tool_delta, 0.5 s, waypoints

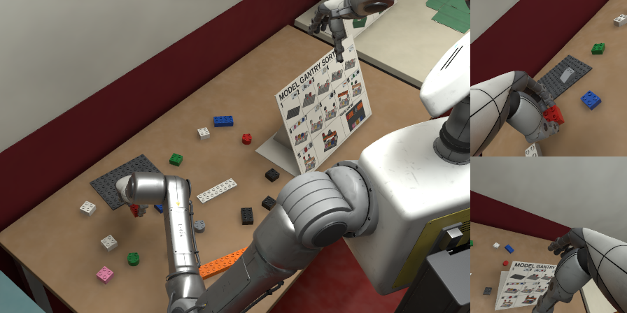R 277 805 1130, 0 100 0, -37 0 93, 104, tips 9 -10 133, 25 112 135, 7 113 135, -11 113 131. L -186 1223 919, 1 100 0, 57 -1 -82, 25, tips 15 -30 134, 27 -70 136, 6 -72 135, -11 -47 60. Base. Camera 1306, 5 74 67, 100 -7 0

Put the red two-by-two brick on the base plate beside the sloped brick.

R500500500500500500500 L516403522501499470485t505459481i495524491m499518491r500501500 B500500500
